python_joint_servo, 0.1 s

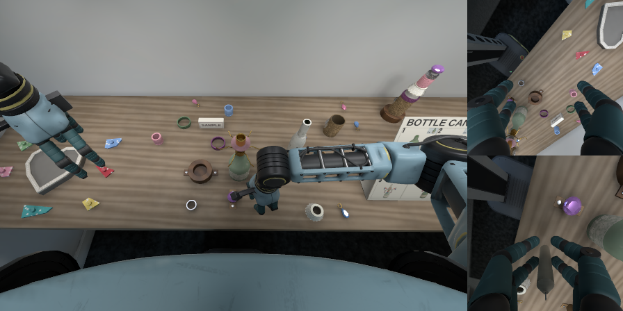R joints 61 37 -98 123 56 -82 69, 303 -78 95, 0 1 -100, 94 35 0, 15, tips 18 -16 131, 19 16 131, -19 17 132, -19 -17 131. L joints 81 89 -67 133 99 -100 -93, 335 322 330, -1 0 -100, 74 67 0, 96, tips 18 56 131, 19 -56 131, -19 -56 131, -19 56 131. Torso joints 780. Base. Head 0 60. Camera 119 1 683, 50 0 -87, 0 -100 0
right.servo_j([1.069, 0.649, -1.707, 2.145, 0.986, -1.431, 1.211])
right.gripper.move(0.015)
right.move_thumb(0.018, -0.016, 0.131)
right.move_index(0.019, 0.016, 0.131)
right.move_middle(-0.019, 0.017, 0.132)
right.move_ring(-0.019, -0.017, 0.131)
left.servo_j([1.413, 1.557, -1.176, 2.320, 1.734, -1.750, -1.628])
left.gripper.move(0.096)
left.move_thumb(0.018, 0.056, 0.131)
left.move_index(0.019, -0.056, 0.131)
left.move_middle(-0.019, -0.056, 0.131)
left.move_ring(-0.019, 0.056, 0.131)
torso.move(0.780)
base.move(0.000, 0.000, 0.000)
head.move(0.001, 1.050)

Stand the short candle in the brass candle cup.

right.servo_j([1.086, 0.654, -1.685, 2.167, 1.015, -1.457, 1.222])
right.gripper.move(0.016)
right.move_middle(-0.019, 0.013, 0.131)
right.move_ring(-0.019, -0.012, 0.130)
left.move_index(0.019, -0.057, 0.131)
left.move_ring(-0.019, 0.057, 0.131)
head.move(0.001, 1.049)
